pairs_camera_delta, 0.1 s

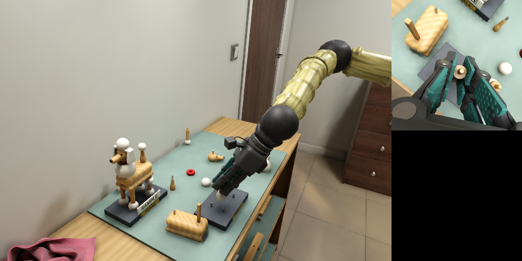R 75 149 723, -55 73 41, 13 -41 90, 12. Camera 549, 2 -91 -42

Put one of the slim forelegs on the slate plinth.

position x=-3 y=+5 z=+4 rotation rx=-0.1 ry=-0.1 rz=+0.2 grip=-12
